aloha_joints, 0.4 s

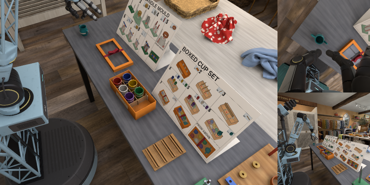R joints -11 21 50 108 -25 58 110, 451 452 156, 10 -1 -99, 79 -61 8, 12, tips 0 -18 176, 30 126 155, 0 17 178, -30 126 155. Torso joints 335. Base. Camera 415 -714 863, 20 57 -80, 94 -33 0
[-0.186, 0.372, 0.872, 1.882, -0.442, 1.011, 1.914, 0.08, 0.000, -0.018, 0.176, 0.030, 0.126, 0.155, 0.000, 0.017, 0.178, -0.030, 0.126, 0.155, 0.335, 0.000, 0.000, 0.000]

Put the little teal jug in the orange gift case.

[-0.274, 0.485, 0.832, 1.836, -0.500, 1.037, 1.979, 0.08, 0.000, -0.019, 0.176, 0.030, 0.127, 0.156, 0.000, 0.017, 0.178, -0.030, 0.126, 0.156, 0.336, 0.000, 0.000, 0.000]
